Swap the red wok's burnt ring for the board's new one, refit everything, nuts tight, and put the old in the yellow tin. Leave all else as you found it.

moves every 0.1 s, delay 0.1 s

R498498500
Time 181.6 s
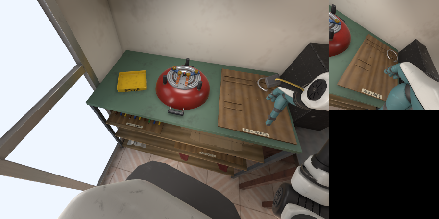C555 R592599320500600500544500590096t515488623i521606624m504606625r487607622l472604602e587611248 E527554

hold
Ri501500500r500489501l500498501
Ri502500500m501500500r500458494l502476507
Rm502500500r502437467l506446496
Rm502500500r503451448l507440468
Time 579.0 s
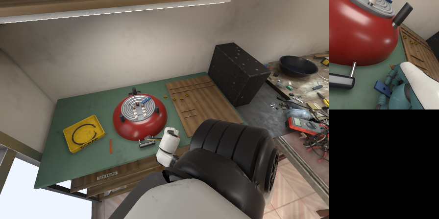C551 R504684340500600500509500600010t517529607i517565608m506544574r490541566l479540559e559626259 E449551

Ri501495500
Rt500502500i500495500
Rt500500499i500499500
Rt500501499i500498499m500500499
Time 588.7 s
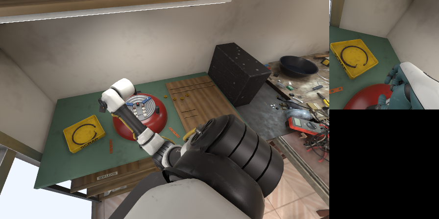C551 R432640354496600500409497542014t517526607i517567608m506544574r490540566l478539559e503627293 E449551

R492510475500480501500
R492516476501480501500
R493524478501479501500
R493532479501479501500
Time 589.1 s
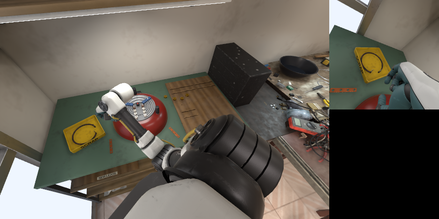C551 R428645344495600499401495514014t517526607i517567608m506544574r490540566l478539559e504629289 E449551

R494538481500480501500
R493543480500480501500
R493545478501481501500
R492545475501484501500
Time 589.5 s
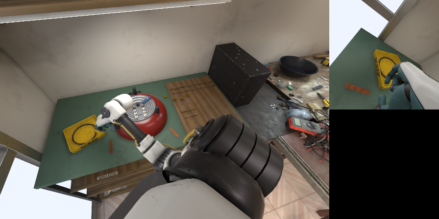C551 R426662337494600498401494485014t517526607i517567608m506544574r490540566l478539559e504630286 E449551

R493538478501489501500
R495529485501494500500
R498517493
R500507498500499500500
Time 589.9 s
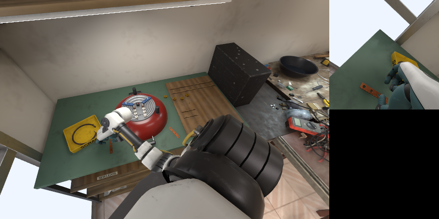C551 R424677330494600499404494472014t517526607i517567608m506544574r490540566l478539559e503630282 E449551

hold
hold
hold
hold
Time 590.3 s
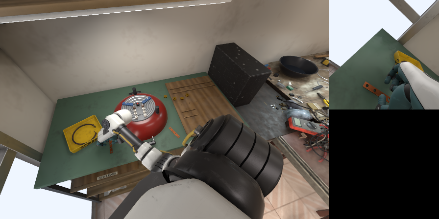C551 R424678329494600498404494471014t517526607i517567608m506544574r490540566l478539559e503630283 E449551

hold
R499498499
hold
R499499499
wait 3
R500503499
R500507499
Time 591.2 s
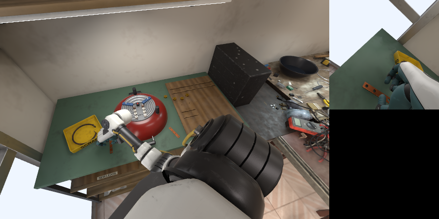C551 R423678329494600498404494471014t517526607i517567608m506544574r490540566l478539559e503630283 E449551

R501510499500499500500
R501510499
R500510499
R500508499
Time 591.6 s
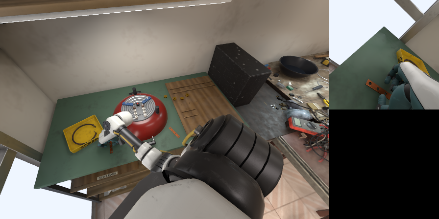C551 R424683329494600498405494470014t517526607i517567608m506544574r490540566l478539559e503630283 E449551

R500504499
hold
hold
Rt500505500i500495500
hold
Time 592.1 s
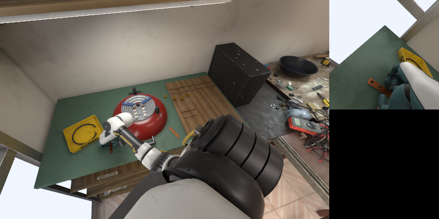C551 R424684330494600498405494470012t517527606i517566608m506544574r490540566l478539559e503630284 E449551

Ri501495500
Ri501495500
Ri501495500
Rt500502500i500495500
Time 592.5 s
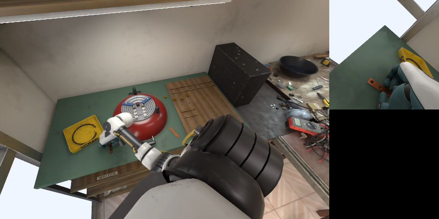C551 R424684329494600498405494470005t517532606i519560608m506544574r490540566l478539559e503630283 E449551

Rt500503500i500495500
Rt500504500i500495500
Rt501501499i501498498
Rt501503498i501496497m500500498r500501498l501500498
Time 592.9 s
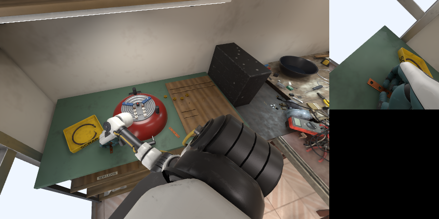C551 R424684330494600498405494470003t517532607i518557609m506544574r490540566l478539559e503630284 E449551

Rt501506497i501494496m500500497r500500497
Rm500500497r500500497l501501497
Rm500500497r500500497
Rt501505497m500500497r500500497l501500498
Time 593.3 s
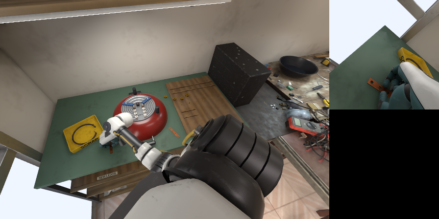C551 R424684329494600498405494470003t517533606i518558608m506544570r490540562l479540556e503630283 E449551

Rm500500497r500500497l500500498
hold
Rm500500497r500501497l500500498
hold
Rm500500497r500501498l500501498
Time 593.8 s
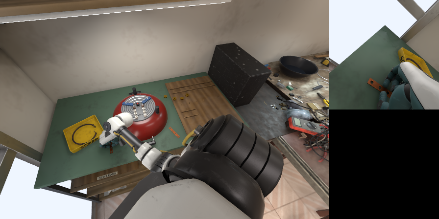C551 R424684329494600498405494470003t517533606i518558608m507544566r490541559l479540553e503630283 E449551

hold
Rm500501498r500501498
hold
Rr499501499l500501499
R499498499
R499492499
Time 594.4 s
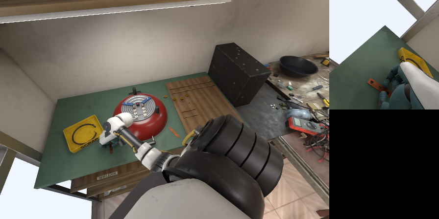C551 R424684329494600498405494470003t517533606i518558608m507545563r490542556l478542551e503630283 E449551

R500484500
R502473502
R506464505500499499500
R510455510
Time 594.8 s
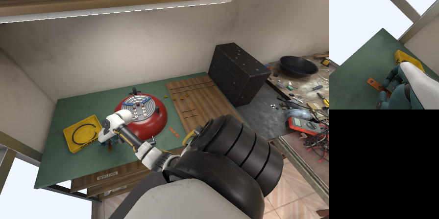C551 R425675331494600498405494470003t518533607i518558608m507545563r490542556l478542551e504630284 E449551

R513450514
R515447516501500499500
R515448515
R517450518500500498500
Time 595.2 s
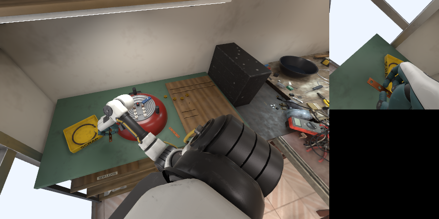C551 R430655337495600499405495470003t518533607i518558608m507545563r490542556l478542551e507629292 E449551

R520454522
R526466528500500498500
R532478535
R536489539500499499500
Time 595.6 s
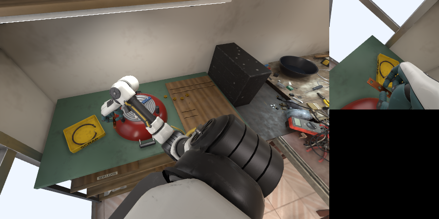C551 R441641348498600500405498470003t518533607i518558608m507545563r490542556l478542551e517623308 E449551

R537496540500499499500
R534498536500500499500
R530500532
R521505522501500499500
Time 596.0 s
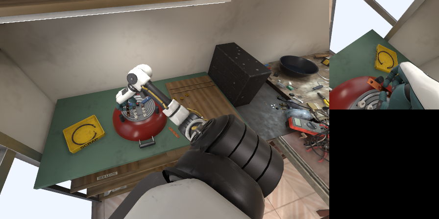C551 R454640364499600499405499469003t518533607i518558608m507545563r490542556l478542551e531614321 E449551

R512512512
R505516504
R501517500
R500511499
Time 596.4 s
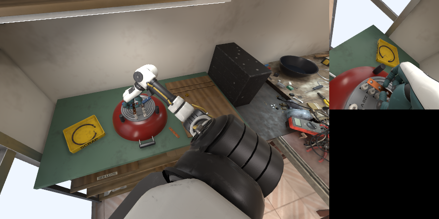C551 R457646367500600500405500469003t518533607i518558608m507545563r490542556l478542551e533614321 E449551

hold
R500499499
hold
Rt499505497r500501500
R499500499497498500500
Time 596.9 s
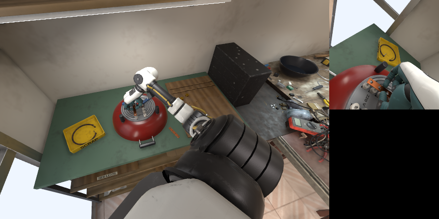C551 R457648368499600500405500469003t518533607i518558608m507545563r490542556l478542551e533614321 E449551

R498502499492495501500
R498504499491494501500
R499506499494496501500
R499506499
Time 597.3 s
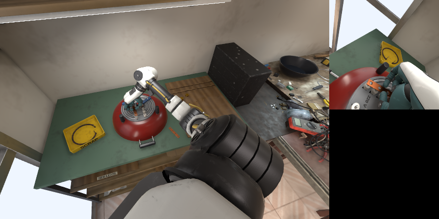C551 R457650367499600490407495463003t517533607i518558608m507545563r490543556l478542551e529613323 E449551

R500506499
R500504498500500500500
hold
R501502499
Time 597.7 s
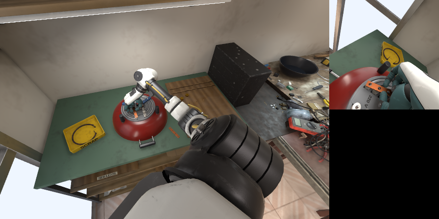C551 R457651367498599490407495463003t517533606i518558608m507545563r490543556l478542551e528613323 E449551

hold
hold
R500496499
R500491499
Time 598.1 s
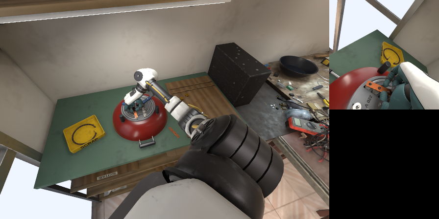C551 R457651367499599490407495463003t517534606i518558609m507545563r490543556l478542551e528613323 E449551

R500487499
R500487499
R500490498
hold
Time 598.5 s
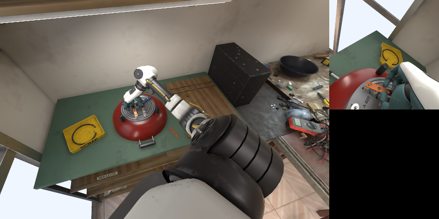C551 R457647367499599490407495463003t517534606i518558608m507545563r490543556l478542551e529612323 E449551

R500498499
hold
hold
R500500499499506499500
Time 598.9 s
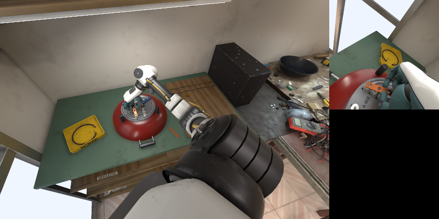C551 R457647367499599490407495463003t517534606i518558608m507545563r490543556l478542551e529612324 E449551

R500501499497512498500
R500503499496515497500
R500504499497513498500
R500505499498508499500
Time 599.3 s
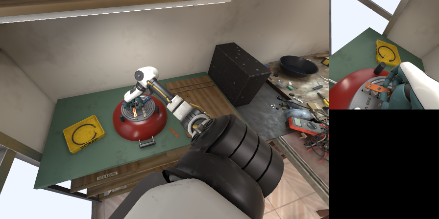C551 R457649367500599485402497480003t516534606i518558608m507545563r490543556l478542551e531613322 E449551

R500505499500504499500
R500506499
R500506498500500500500
hold
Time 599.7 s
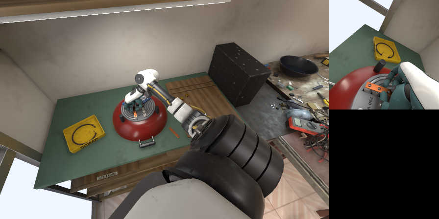C551 R457652367500599485401497484003t516534606i518558609m507545563r490543556l478542551e531614321 E449551

R500500499
R500499499
hold
hold
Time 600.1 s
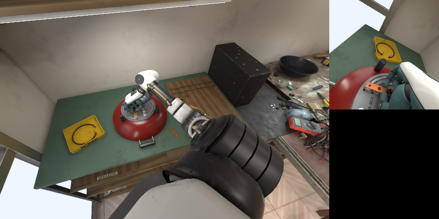C551 R457652367500599485401497483003t516534606i518558609m507545563r490543556l478542551e531614321 E449551

hold
R500500499
R500502499
R500502499
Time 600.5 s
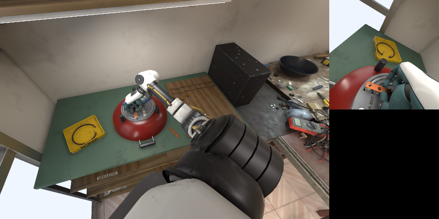C551 R457653367500599485401497483003t516534606i518558609m507545563r490543556l478542551e531614321 E449551

hold
hold
hold
Rt501502499i501496498
Rt501500500i500499500
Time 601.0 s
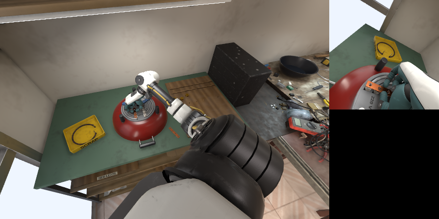C551 R457654367500599485401497483003t516534606i518558609m507545563r490543556l478542551e531615321 E449551

Rt500498500i500502500
Rt499495500i499505500
Rt500492501i499510499m500499503r500499502l500499501
Rt500495500m500500506r500500504l501498505
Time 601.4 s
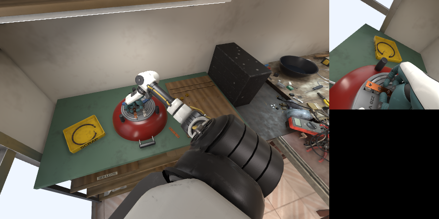C551 R457654367500599485401497483010t516528607i518564608m507544564r490543557l478542551e531615321 E449551

Rt501498500m500500506r500499504l500499503
Ri500501500m500500506r500497504l501498503
R500494498500501500500m500499505r500498504l501498503
R500486498501503499500m500499504r500498503
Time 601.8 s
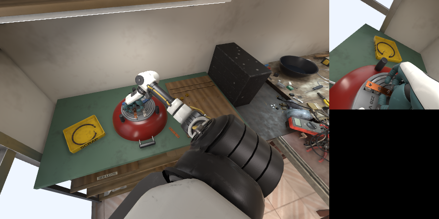C551 R457653367500599484401497484014t517526607i517568608m507544572r490540562l479539556e531614321 E449551

R500480499501508498500r500500502
R499478499501515498500r500500502l500500502
R500480498501519497500
R501483498502520497500r500500502
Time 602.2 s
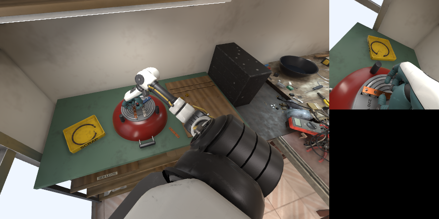C551 R457646367500599486400500502014t517526607i517568608m507543574r490540565l478538559e536614320 E449551

R502485498502520497500l500501501
R505487497502520497500
R508490496501520497500
R512493495501520497500
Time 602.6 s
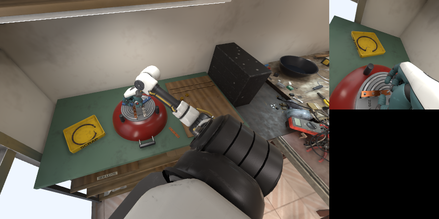C551 R459641367501599488404504529014t517526607i517568608m507543574r490540566l478539560e541615318 E449551

R515495494502521497500
R517497493502520497500
R519498493502520498500
R519499493502520498500
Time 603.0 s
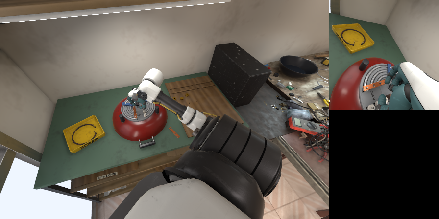C551 R466640365501600490417506555014t517526607i517568608m507543574r490540566l478539560e549616314 E449551

R519499493502520497500
R518499493501520497500
R518499494501520498500
R518499494502520498500
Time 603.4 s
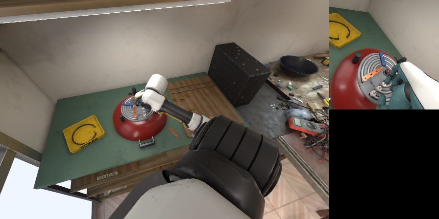C551 R474640363501600492436507577014t517526607i517568608m507543574r490540566l478539560e555616309 E449551

R518499494502521497500
R518499493502521497500
R518499493502520498500
R518499493502520498500
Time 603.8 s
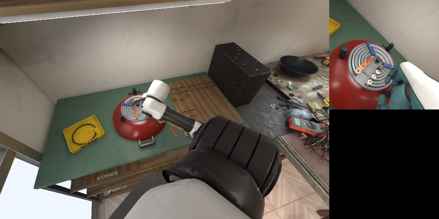C551 R482640361502600495461506592014t517526607i517568608m507543574r490540566l478539560e556620303 E449551

R518499494502520498500
R518499494502520498500
R518500494502520498500
R517501494502520499500
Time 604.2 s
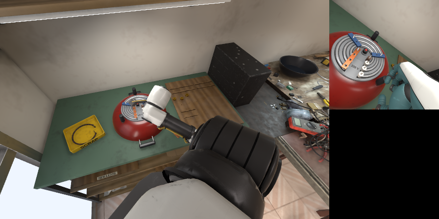C551 R490640359503600497489504599014t517526607i517568608m507543574r490540566l478539560e554623297 E449551

R517503493502520499500
R517505494502520499500
R516508494502521498500
R515512495502520498500
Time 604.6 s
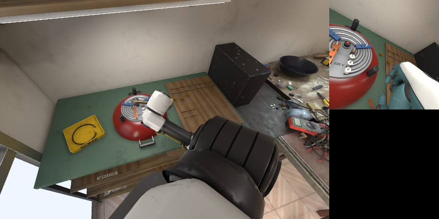C551 R497642357503600499518501598014t517526607i517568608m507543574r490540566l478539560e552626291 E449551

R514516495502520499500
R513521495502520499500
R512525495502520499500
R511529495502521499500
